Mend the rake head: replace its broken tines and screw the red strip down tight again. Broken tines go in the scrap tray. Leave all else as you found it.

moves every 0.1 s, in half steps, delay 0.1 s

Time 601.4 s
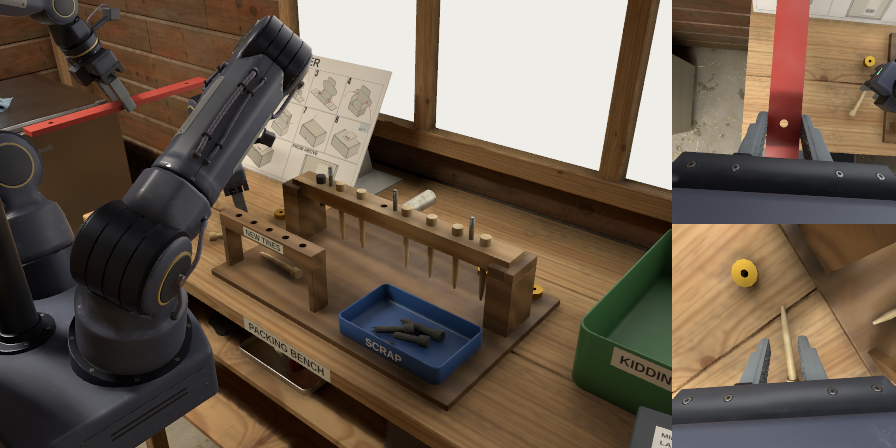C528 R449651540521598505527499404031e473554480 L394600566529591530572500430035e332519489

R455484483519500437500
R472488490515500461500
R488494493508500479500
hold
hold
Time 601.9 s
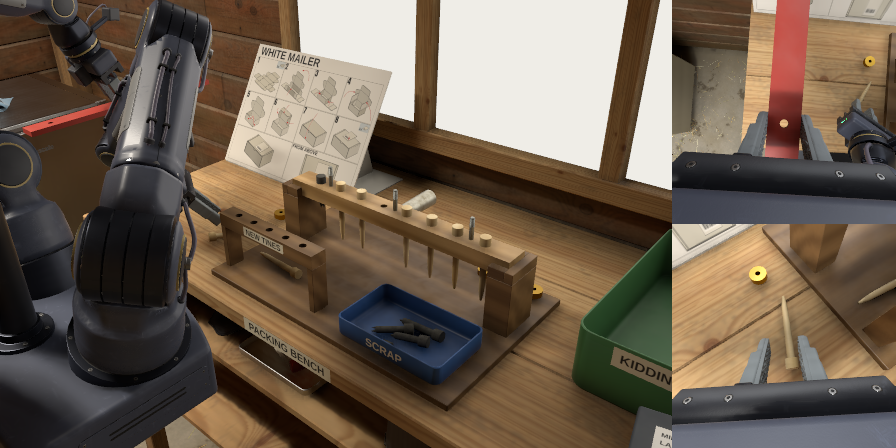C528 R439648537564574519528500404031e442550487 L394600566530591530572500430035e332519489

hold
hold
R496498492500496500500
R493498489500494500500
R492500486500494500500
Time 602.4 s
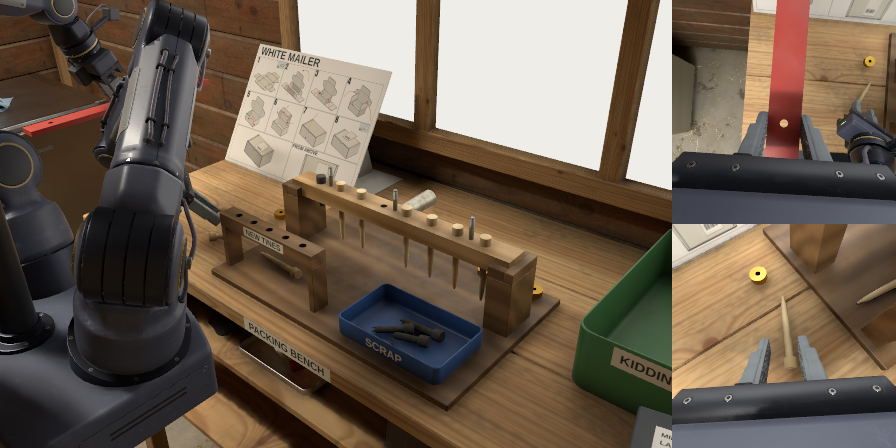C528 R438648537564574520530500404031e442550487 L394600566530591530572500430035e332519489

R494500487500494500500
hold
R497498497
hold
hold
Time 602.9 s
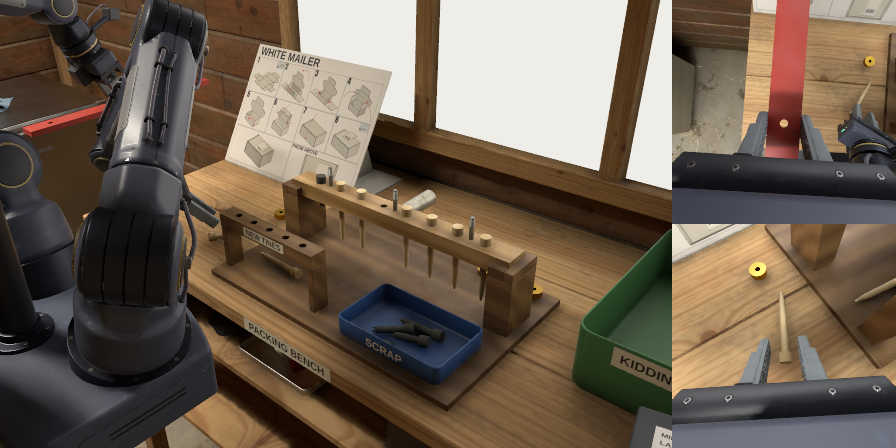C528 R437648535564574522533500405031e441549486 L394600566530591530572500430035e332519489

R501508498
R501520498
R501532498
R499538497
R499532497499498502500
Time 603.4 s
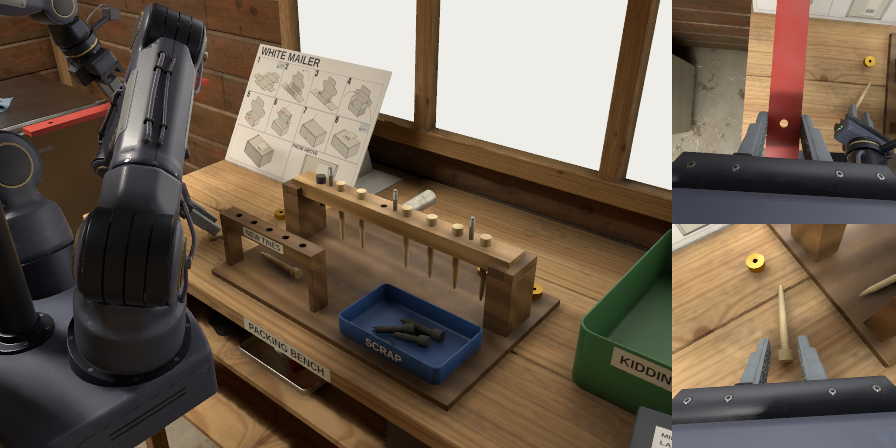C528 R437654535564574522533500405031e440552488 L394600566530591530572500430035e332519489

R499522497
R501512498500500500500
hold
hold
R500498496500500500477
hold
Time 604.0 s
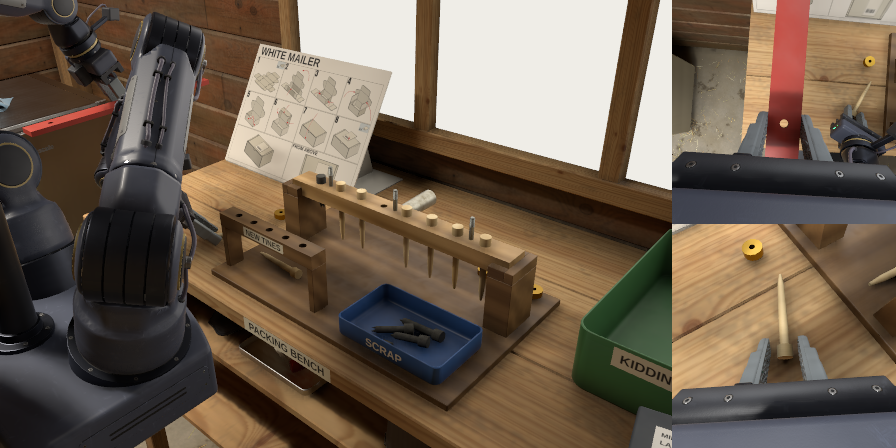C528 R437658535563574522533500406031e439555490 L394600566530591530572500430035e332519489

hold
hold
hold
hold
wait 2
R501482498
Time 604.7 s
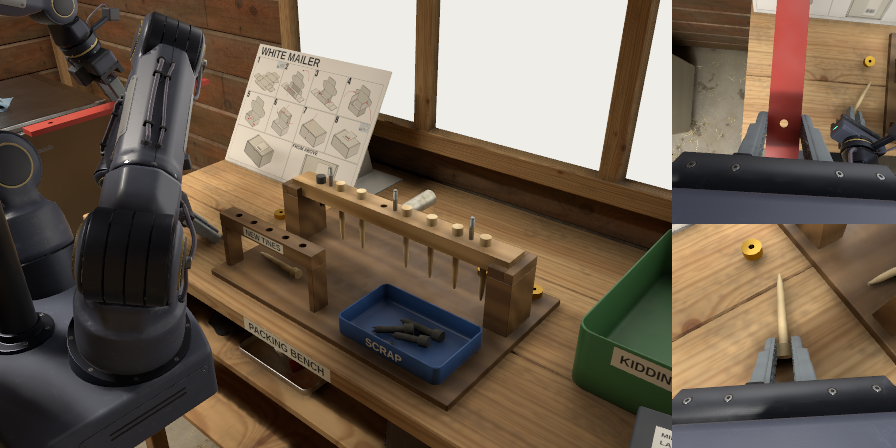C528 R437658535563574522533500406016e439555490 L394600566530591530572500430035e332519489

R501460498
R501428498e519460473
R501400498e525448462
R501382498e523438451
R503374497e520438446
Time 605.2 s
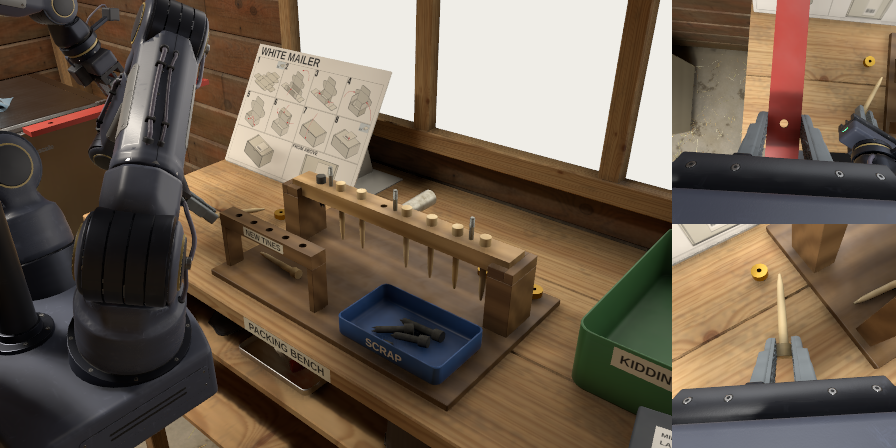C528 R437644535563574522533500406016e443546484 L394600566530591530572500430035e332519489

R515376493e526442441
R531380486502502501500e535444434
R549396478508506514500
R566410471517512530500
R582432464526522550500
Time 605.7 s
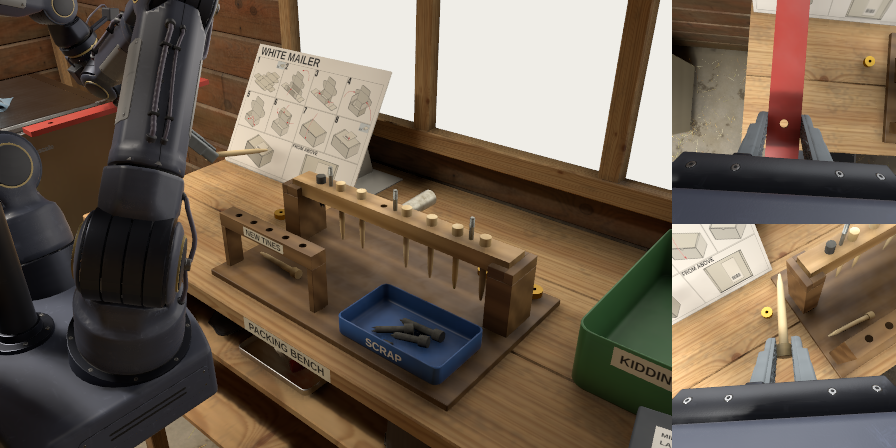C528 R443612533560576523531503405016e452530466 L394600566530591530572500430035e332519489

R590452459531530565500
R597464457529532566500
R600472456525530560500
R602474455519528558500
R600474456514528559500
